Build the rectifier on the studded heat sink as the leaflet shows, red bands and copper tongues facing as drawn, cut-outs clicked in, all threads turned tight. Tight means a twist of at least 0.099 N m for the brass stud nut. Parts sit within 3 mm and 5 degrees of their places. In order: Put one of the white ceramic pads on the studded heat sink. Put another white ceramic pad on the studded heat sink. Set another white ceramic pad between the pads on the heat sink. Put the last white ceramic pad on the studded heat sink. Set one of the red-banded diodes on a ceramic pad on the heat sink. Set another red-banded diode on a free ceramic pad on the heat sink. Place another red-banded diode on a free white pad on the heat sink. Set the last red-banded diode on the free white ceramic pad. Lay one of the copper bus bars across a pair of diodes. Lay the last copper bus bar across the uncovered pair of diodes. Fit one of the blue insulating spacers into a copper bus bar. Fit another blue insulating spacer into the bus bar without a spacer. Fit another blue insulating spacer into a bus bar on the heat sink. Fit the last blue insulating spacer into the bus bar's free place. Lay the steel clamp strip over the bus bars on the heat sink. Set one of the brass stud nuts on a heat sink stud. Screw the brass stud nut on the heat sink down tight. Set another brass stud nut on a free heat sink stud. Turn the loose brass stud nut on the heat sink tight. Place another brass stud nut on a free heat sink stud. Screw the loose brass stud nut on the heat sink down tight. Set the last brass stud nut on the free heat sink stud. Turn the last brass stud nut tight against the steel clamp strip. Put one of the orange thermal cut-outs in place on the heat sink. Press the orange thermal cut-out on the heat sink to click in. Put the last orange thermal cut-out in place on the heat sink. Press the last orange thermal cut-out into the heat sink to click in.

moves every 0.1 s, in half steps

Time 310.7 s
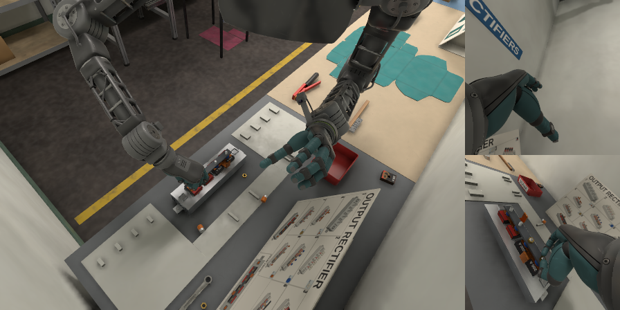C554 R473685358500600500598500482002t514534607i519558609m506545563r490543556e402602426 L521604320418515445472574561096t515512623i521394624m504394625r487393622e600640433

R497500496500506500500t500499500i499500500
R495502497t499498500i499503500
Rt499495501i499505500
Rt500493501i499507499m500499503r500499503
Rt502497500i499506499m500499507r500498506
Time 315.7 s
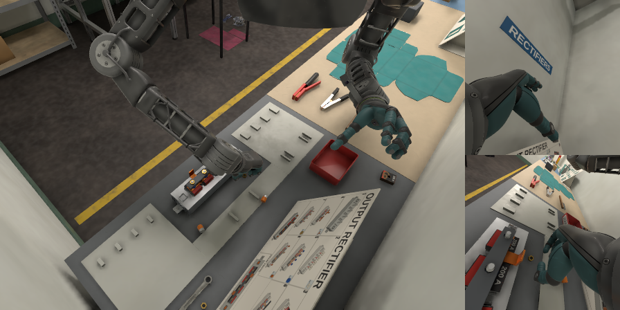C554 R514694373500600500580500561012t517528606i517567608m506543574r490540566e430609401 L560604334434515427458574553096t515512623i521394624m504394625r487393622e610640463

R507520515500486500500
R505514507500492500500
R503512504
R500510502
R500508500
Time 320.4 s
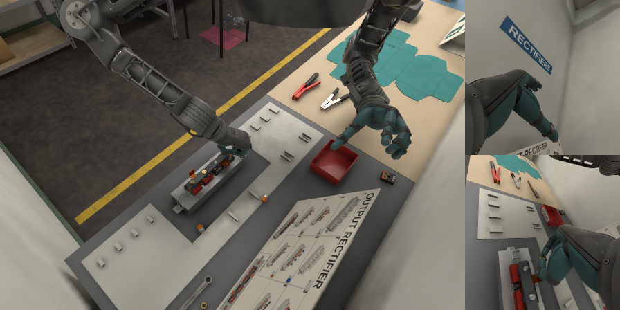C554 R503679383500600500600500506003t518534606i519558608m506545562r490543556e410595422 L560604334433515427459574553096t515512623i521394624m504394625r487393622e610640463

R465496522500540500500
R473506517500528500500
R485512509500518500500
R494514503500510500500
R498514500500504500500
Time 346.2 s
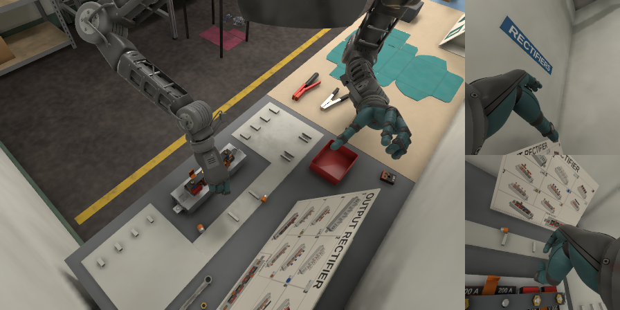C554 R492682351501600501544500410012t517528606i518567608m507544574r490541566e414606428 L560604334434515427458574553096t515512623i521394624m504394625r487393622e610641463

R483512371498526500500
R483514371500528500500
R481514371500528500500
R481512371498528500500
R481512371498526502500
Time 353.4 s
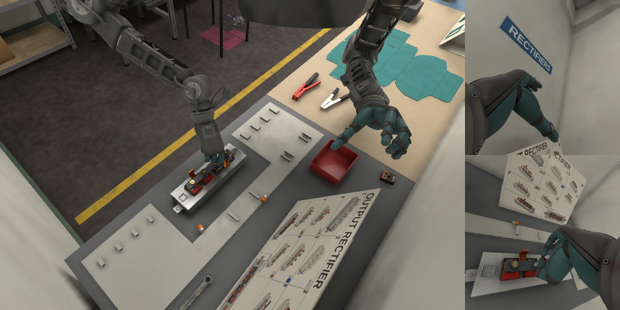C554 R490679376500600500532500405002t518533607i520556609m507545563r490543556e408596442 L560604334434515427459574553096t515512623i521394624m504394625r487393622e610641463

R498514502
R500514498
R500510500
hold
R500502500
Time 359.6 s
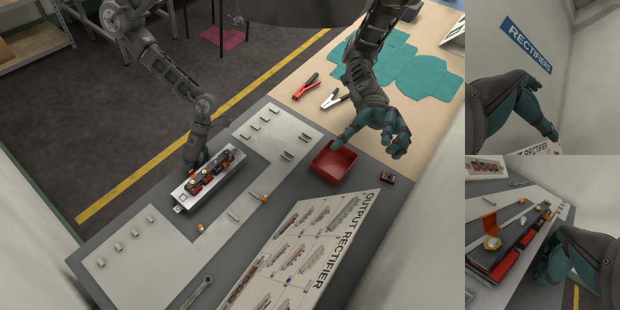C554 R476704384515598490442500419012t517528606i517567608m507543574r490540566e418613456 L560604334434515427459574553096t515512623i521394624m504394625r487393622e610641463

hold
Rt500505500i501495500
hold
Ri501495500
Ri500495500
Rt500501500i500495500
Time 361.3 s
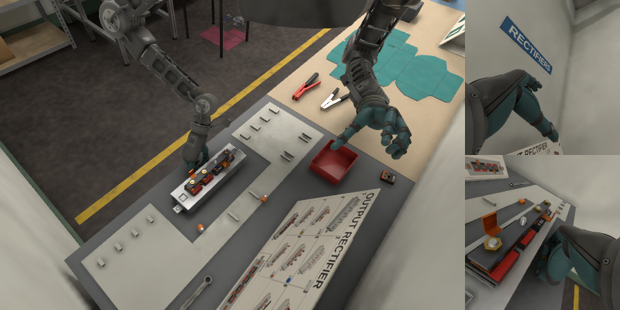C554 R476704384515598490442500419002t518533606i518558608m507544569r490541561e418613456 L560604334434515427459574553096t515512623i521394624m504394625r487393622e610641463

Re504496497 L500490500e500490500
R500502498e508492497 L500480500e500480500
Ri500496498m500500498r500500498e512488500 L500472500e502470500
Rt500502499e514486502 L500470500e502466500
R500502502r500501498e516482501 L500466500e502464500
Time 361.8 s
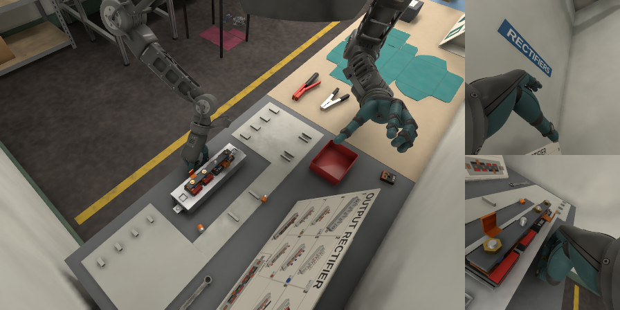C554 R476704383515598490442500419002t518533606i518557608m507544567r490541560e420610456 L560598334434515427458574553096t515512623i521394624m504394625r487393622e610635463

Rm500501499e516484499 L500468500e502466500
Re514486500 L500472500e502470500
R500500500e510488500 L500478500e500478500
Rm500500499e506494499 L500486500e500486500
Ri501495498r500500499
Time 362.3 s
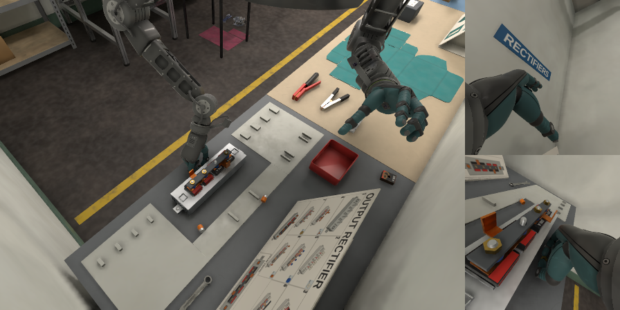C554 R476704383515598490442500419003t518533606i518558608m507544566r490542559e423606456 L560592334434515427459574553096t515512623i521394624m504394625r487393622e610628463

Rm500500499
Rt500503498m500500499
Ri501495497m500500498r500501499
Rr500501498
R500496502m500501498
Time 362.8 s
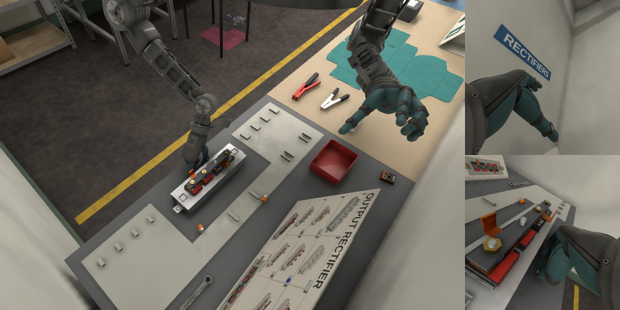C554 R476704384515598490442500419002t518533606i519557608m507544564r490543557e423606455 L560591334434515427459574553096t515512623i521394624m504394625r487393622e610628463

R500488502500500502500
R498474500t499501499i500497498m500500501r500500501
R500456500m500499503r500499502
R502436500500494500500m500499504r500499503
R506414499500480500500
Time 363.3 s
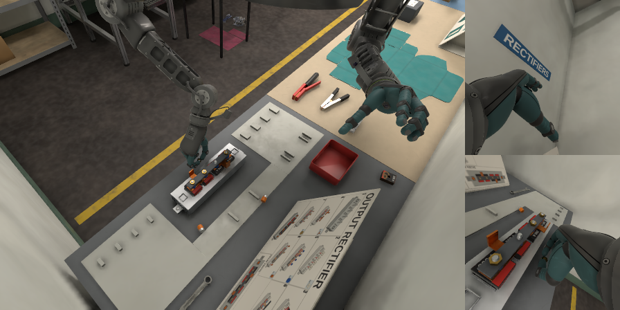C554 R476693384514599491445500417002t517533606i518557608m507544566r490542558e420602456 L561591334434515427459574553096t515512623i521394624m504394625r487393622e610628462

R511398492500466500500
R522394486500456500500e445420467
R533394482500450500500 L500500500
R541398481500446500500t500502499i501496498
R543422478500446500500i501495498
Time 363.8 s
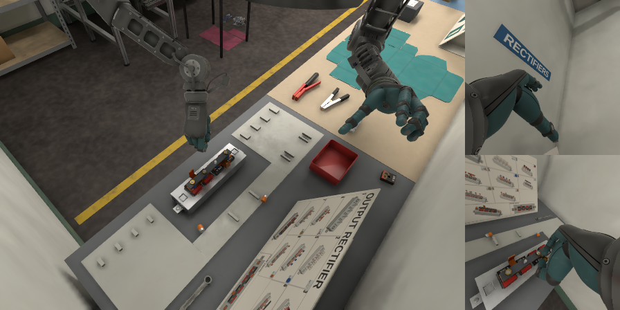C554 R484665380516599497486500401002t517533606i518557608m507544567r490542559e407582448 L560591334434515427459574553096t515512623i521394624m504394625r487393622e610628463

R544464476500446500500m500500499r500500499
R537512479500450500500m500500498r500500498
R520558488500456500500t500503498
R504578497500464500500i501495497m500501498
R498570500500474498500m500501498r500501499
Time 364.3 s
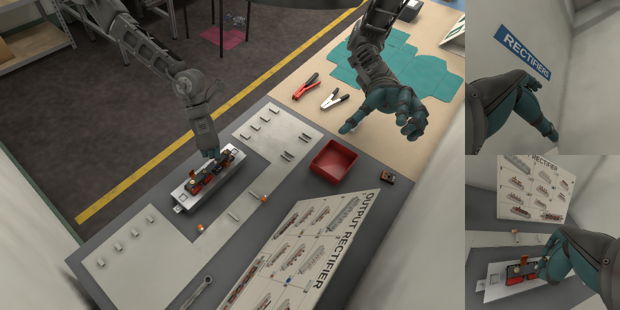C554 R490675377516599504526500403003t517533607i519557608m507545564r490542557e408585444 L560591334434515427459574553096t515512623i521394624m504394625r487393622e610628463

R498550498500484498500
R500532500500492500500i501496498
R500518500500496500500t500501499i500497499m500500501
R500514500m500499502r500499502
R500510500m500499503
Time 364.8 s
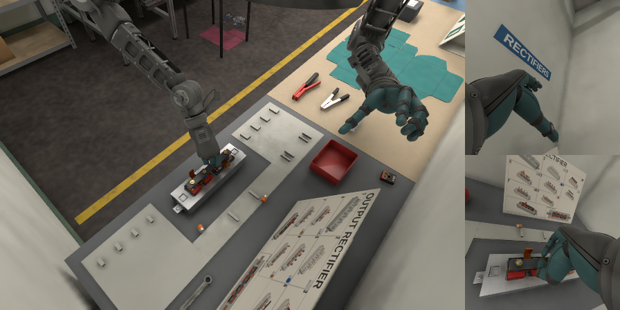C554 R490682377516599505532500405003t518533607i518557608m507545565r490543557e410588443 L560591334434515427459574553096t515512623i521394624m504394625r487393622e610628463

Rm500499503r500499503
hold
hold
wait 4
R500502498493500495500
R501504496486500490500
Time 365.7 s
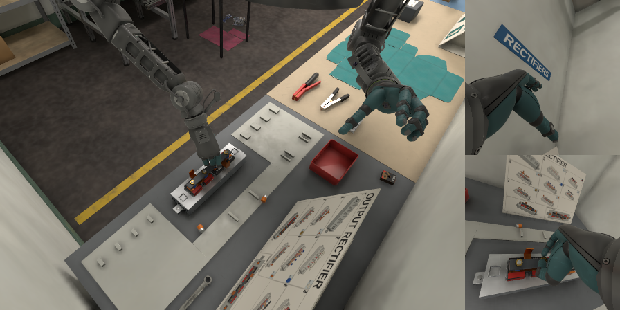C554 R490682377517599504532499405002t518533607i518557608m507544567r490542560e410589444 L560591334434515427459574553096t515512623i521394624m504394625r487393622e610628463

R502504498484500489500
R504504497484500491500
R502506498489500494500
R500508500
R498510500
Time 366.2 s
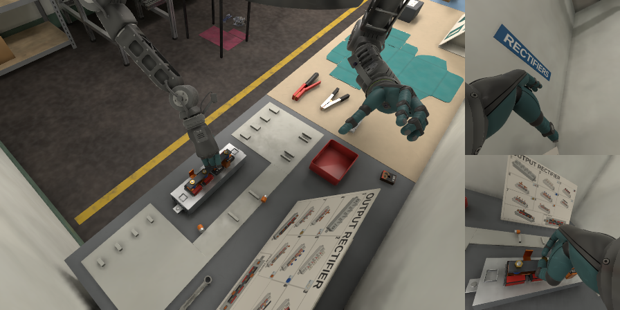C554 R491683375525597492531485406002t518533606i518557608m507544567r490542560e412592450 L560591334434515427459574553096t515512623i521394624m504394625r487393622e610628463

R498512500
R500510500t499501500i501496498
Ri501496497m500500499r500500499
Ri501495496m500500498r500500498
Ri501494496
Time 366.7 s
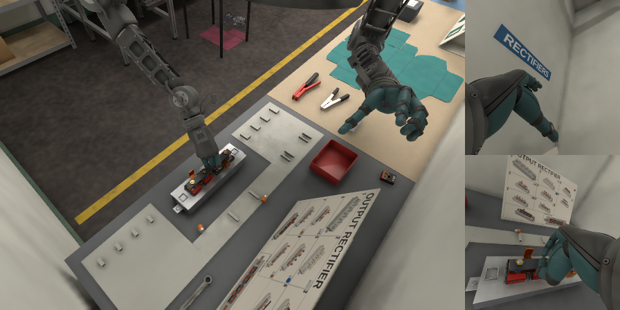C554 R491684376525597492531485406000t518535604i518557608m507544566r490542559e412592451 L560592334434515427459574553096t515512623i521394624m504394625r487393622e610628463

Rm500501498r500501498
Ri501495497m500501498r500501498
hold
hold
R502500500i501494496m500500499
hold
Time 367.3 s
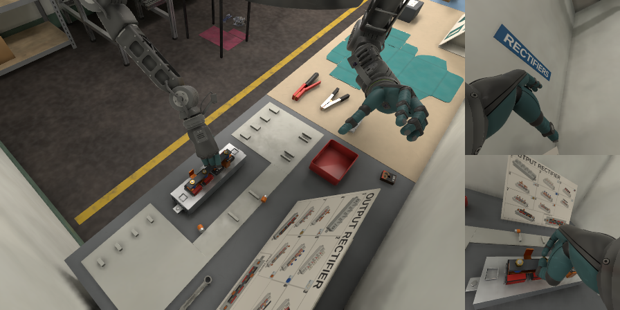C554 R491684376524597492531484406001t518535605i518557608m507545563r490543556e412592451 L560591334434515427459574553096t515512623i521394624m504394625r487393622e610628463

hold
hold
R500500500
hold
hold
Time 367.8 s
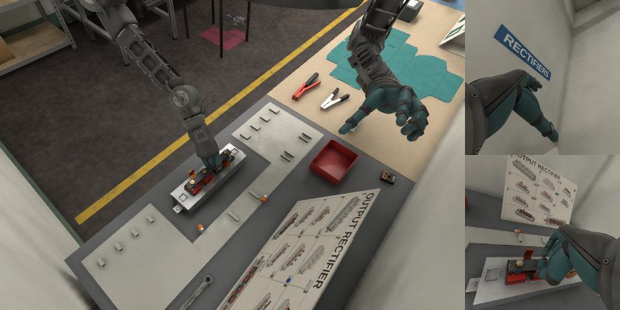C554 R491683376524597492531485406001t518535605i518557608m507545563r490543556e412592451 L560591334434515427459574553096t515512623i521394624m504394625r487393622e610628463

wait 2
Ri501497498
Rt500500501i500499500
Rt500498500i500502500
Rt500496500i499504500
Rt500496500
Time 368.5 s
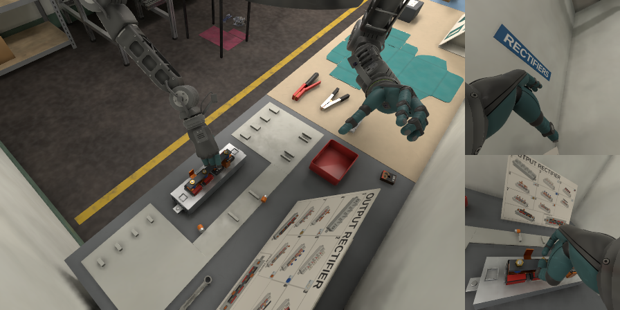C554 R491684376524597492531485406005t518532605i518560608m507545563r490543556e412592450 L560591334434515427459574553096t515512623i521394624m504394625r487393622e610628463

Rt500499501i500504500m500499503r500499502
Rt500500501m500499506r500499505
Rr500497507
R502502498505502515500m499500506r500498506
R503506495513504540500m499500506r500499505
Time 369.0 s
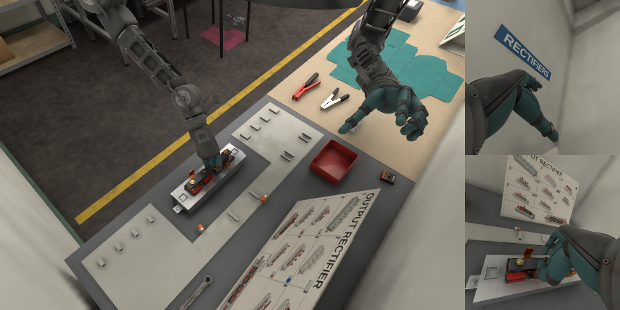C554 R490684376516599495531490405007t518532606i518563608m506544570r490540563e412592449 L560591334434515427458574553096t515512623i521394624m504394625r487393622e610628463

R508506501514502544500
R517506513508500525500
R508504523503500508500
R488502524
R472500511
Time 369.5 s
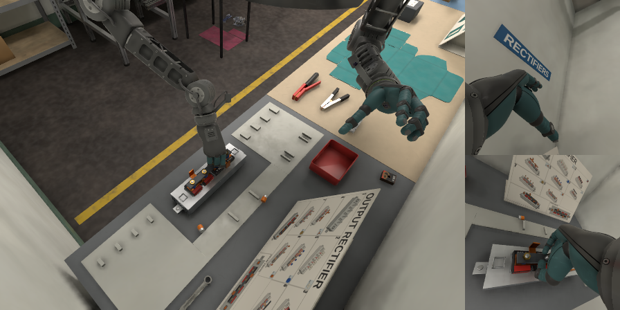C554 R490685380500600500531500405007t518531606i518563608m506544574r490540566e414595446 L561591334434515427459574553096t515512623i521394624m504394625r487393622e610628463

R466500492
R471500475i499499499
R475498460
R486498458
R507498472
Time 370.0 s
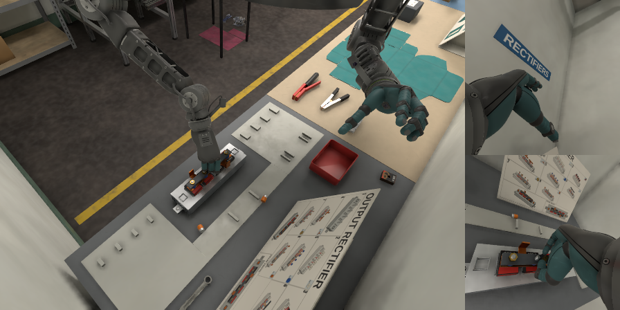C554 R487685373499600500532500405006t518531606i518562607m506544574r490540566e413594444 L560591333434515427458574553096t515512623i521394624m504394625r487393622e610628463

R536500506
R533502529t501500500
R521502537
R498500533t505500500
R470500513t501500500
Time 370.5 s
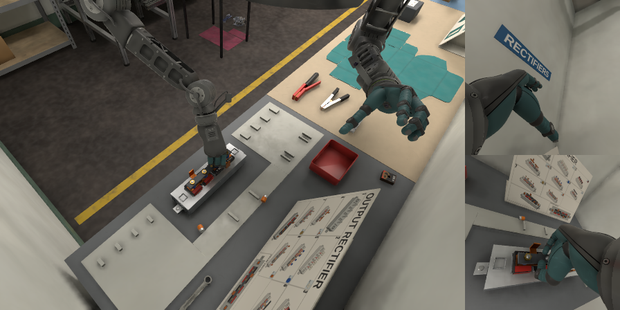C554 R490685380500600500532500405007t518531606i518562607m506544574r490540566e414596446 L561591334434515427459574553096t515512623i521394624m504394625r487393622e610628463

R462498491
R469500473
R475500460
R486498458
R502496465i498505503
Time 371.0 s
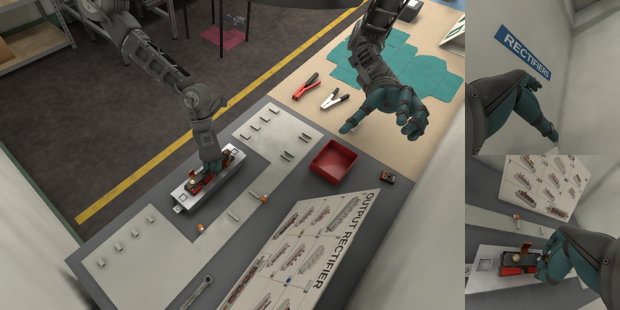C554 R488685374499600500532500405007t518531607i518562607m506544574r490540566e413595444 L560591334434515427458574553096t515512623i521394624m504394625r487393622e610628463

R529498501
R535500526e507510503
R518500531t503501499
R484500527
R468500516
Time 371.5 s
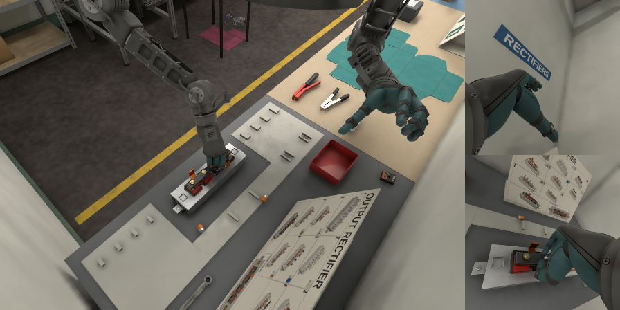C554 R490685380500600500532500405008t518531606i518564609m506544574r490540566e414595446 L560591334434515427459574553096t515512623i521394624m504394625r487393622e610628463

R466500494i500500499
R469502475
R473500462i500498499
R487498460
R525498483
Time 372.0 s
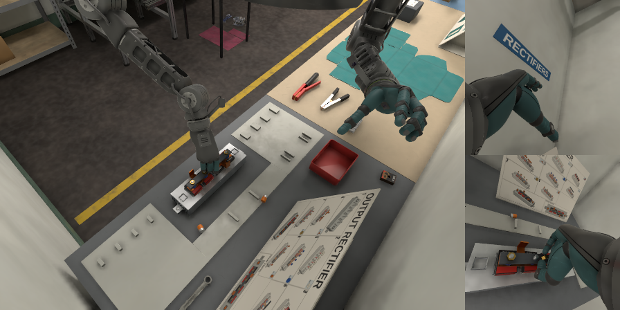C554 R487685373499600500532500405007t518531606i518562607m506544574r490540566e413594444 L560591333434515427458574553096t515512623i521394624m504394625r487393622e610628463

R542502509
R533500527i500500501
R521502537
R496502533t504501500
R468500514t501500500
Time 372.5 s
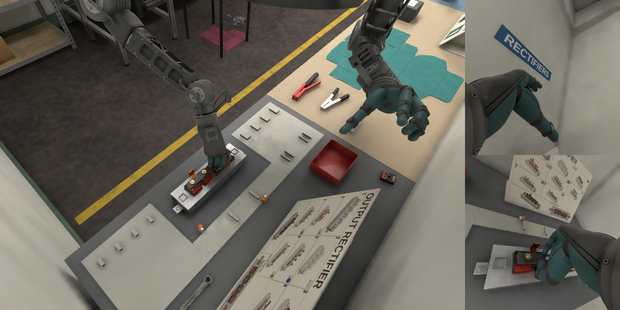C554 R491685380500600500532500405007t518531606i518563608m506544574r490540566e414595446 L561591334434515427459574553096t515512623i521394624m504394625r487393622e610628463

R462498492i500500499
R471500473t499500500
R475498460
R486496458
R507496470
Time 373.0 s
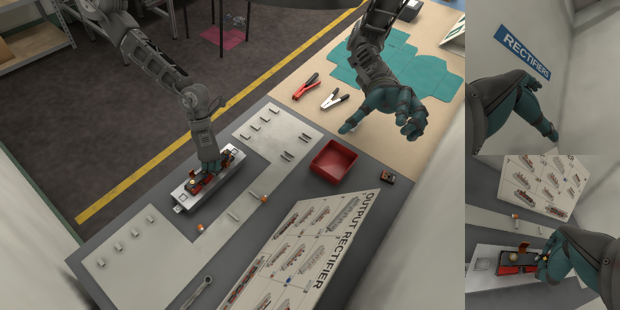C554 R487685373499600500532500405007t517531606i518562607m506544574r490540566e413594444 L560591333434515427458574553096t515512623i521394624m504394625r487393622e610628463

R536502506
R533502529
R521502539t506499501
R503502540t508499501e490484512
R472502515e484474503
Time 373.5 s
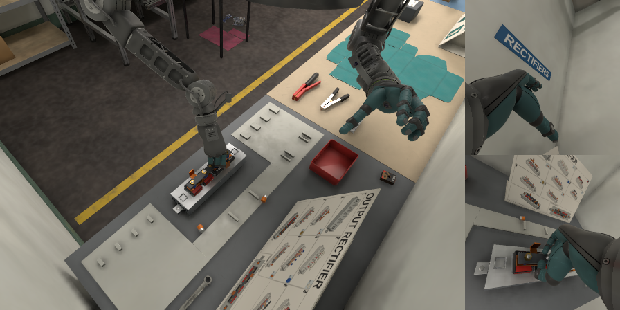C554 R490685380500600500532500405007t518531607i518562607m506544574r490540566e414595446 L561592334434515427459574553096t515512623i521394624m504394625r487393622e610628463

R462498491t500501500
R471500475
R475498460t499500500
R486496458i498502502
R502496467i498504503
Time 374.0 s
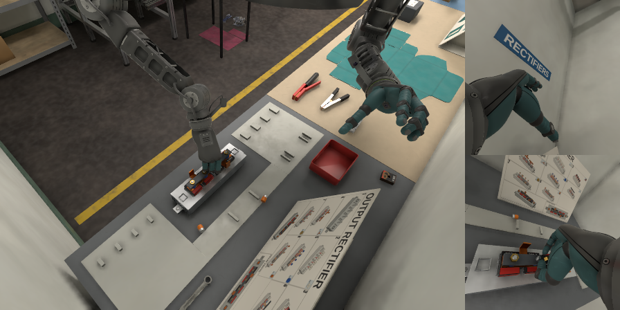C554 R487685373499600500532500405007t518531607i518562608m506544574r490540566e413594444 L560591333434515427458574553096t515512623i521394624m504394625r487393622e610628463

R533500504i499501501
R533502529
R521502537i500500499
R495502531t505500499
R470500513t501500499
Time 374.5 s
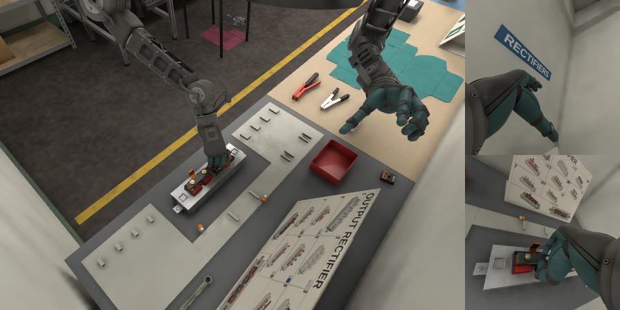C554 R490685380500600500532500405007t518531607i518563608m506544574r490540566e414595446 L561591334434515427459574553096t515512623i521394624m504394625r487393622e610628463

R462498492
R469500475
R475500460
R486498458
R510496474i499501501
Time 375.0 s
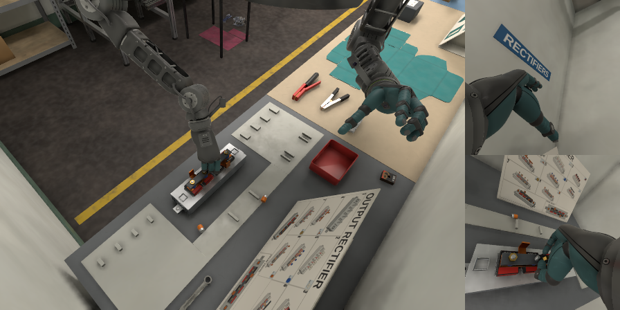C554 R487685373499600500532500405007t518531606i518563607m506544574r490540566e413595444 L560591333434515427458574553096t515512623i521394624m504394625r487393622e610628463

R536500506
R533502529
R521502537t506500501
R498502533
R470500513t501501500
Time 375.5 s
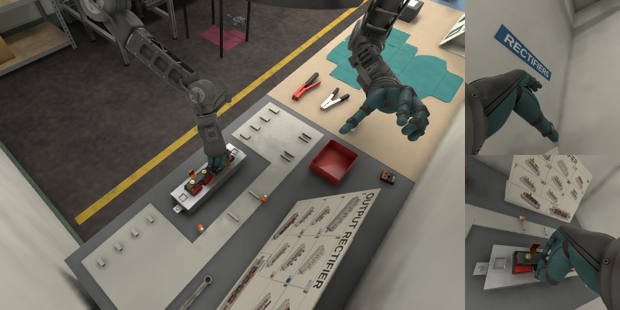C554 R490685380500600500532500405007t518531607i518563608m506544574r490540566e414596446 L561591334434515427459574553096t515512623i521394624m504394625r487393622e610628463

R462498492e483472493
R469498473t499500500
R475498460
R486498458
R505496469
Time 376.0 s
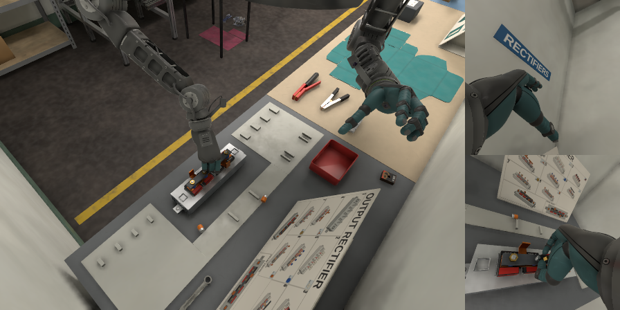C554 R487685373499600500532500405007t517531607i518562608m506544574r490540566e413594443 L560591333434515427458574553096t515512623i521394624m504394625r487393622e610628463

R536500506
R533502529
R528502532t506500500
R515502518t505501499
Rt501501500
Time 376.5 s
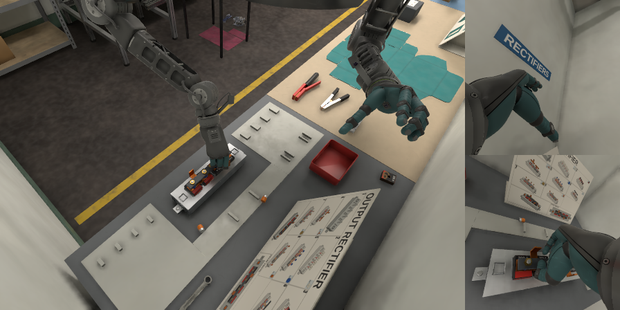C554 R493685378500600500532500405007t518531606i518562608m506544574r490540566e415597445 L561591334434515427459574553096t515512623i521394624m504394625r487393622e610628463

hold
Rt499500500
R493500505
R478500514
R468500512
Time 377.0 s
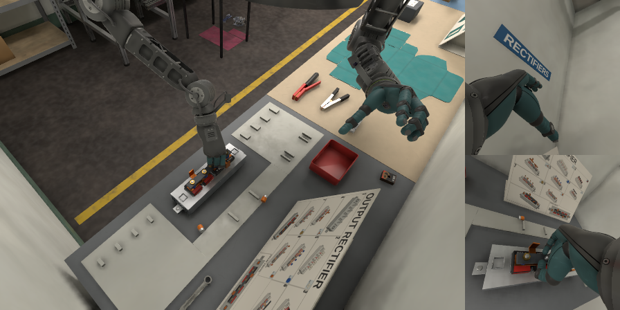C554 R490685380500600500532500405007t518531606i518563608m506544574r490540566e414595446 L560591334434515427459574553096t515512623i521394624m504394625r487393622e610628463

R464500494
R469500475
R475498460
R486498458
R507498472
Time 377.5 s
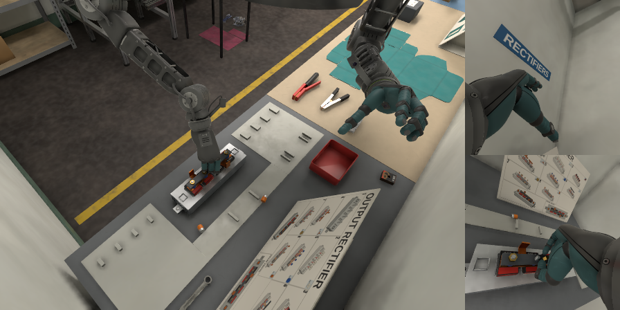C554 R487685373499600500532500405007t518531606i518562608m506544574r490540566e413594444 L560591333434515427458574553096t515512623i521394624m504394625r487393622e610628463

R536500506
R533502529
R521502539t506499500
R505502542t508499500
R472500515t502500500
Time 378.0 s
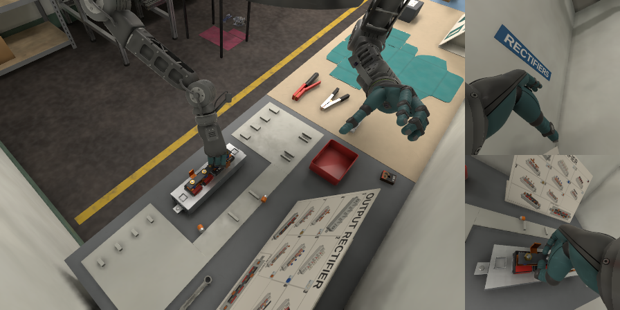C554 R490685380500600500532500405007t518531606i518562608m506544574r490540566e414596446 L561592334434515427459574553096t515512623i521394624m504394625r487393622e610628463

R460498491
R469498473t499500500
R474498458
R486496456
R502496465i498505502e511518482
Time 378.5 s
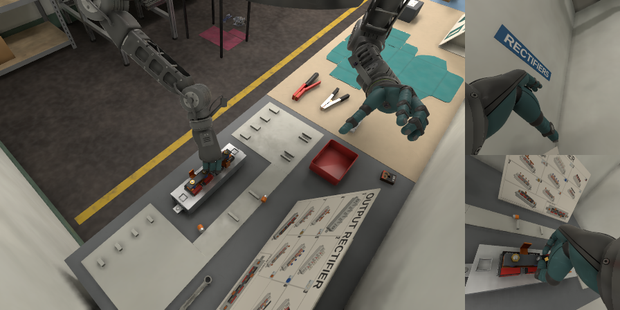C554 R488685374499600500532500405007t517531606i518562608m506544574r490540566e413595444 L560591334434515427458574553096t515512623i521394624m504394625r487393622e610628463

R529500503
R533502529
R523502537i500499500
R493502532t504501500i500499500
R468498514t501500500
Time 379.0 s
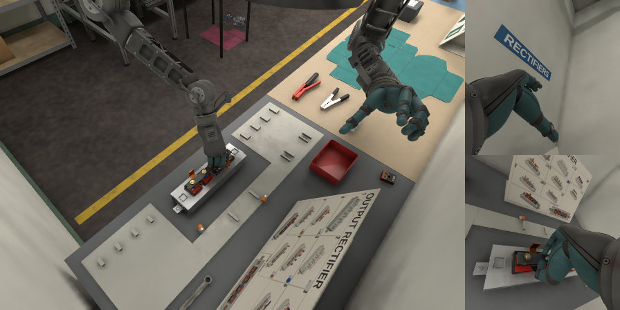C554 R490685380500600500532500405007t518531606i518563608m506544574r490540566e414595446 L561591334434515427459574553096t515512623i521394624m504394625r487393622e610628463

R462498492
R469500473i500499499
R475498460
R486498458
R505498471
